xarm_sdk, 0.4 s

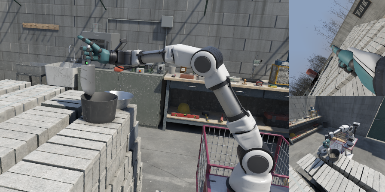R 283 -840 1399, 97 -22 9, -22 -97 3, 0, tips 70 93 80, 22 41 62, 6 39 53, -12 41 47. Camera 1179 -399 1481, -95 -17 -26, -20 98 7
arm.set_servo_cartesian([283.1, -840.1, 1399.0, 15.5, -84.4, 151.6])
arm.set_gripper_position(0)
arm.move_thumb(69.5, 92.7, 79.5)
arm.move_index(22.1, 41.3, 62.4)
arm.move_middle(5.6, 39.4, 53.4)
arm.move_ring(-12.0, 40.8, 46.9)

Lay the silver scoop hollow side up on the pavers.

arm.set_servo_cartesian([283.5, -839.6, 1398.4, 15.7, -84.5, 151.5])
arm.move_thumb(64.0, 95.9, 79.3)
arm.move_index(22.2, 42.9, 59.5)
arm.move_middle(5.4, 42.6, 53.8)
arm.move_ring(-12.4, 43.0, 46.8)
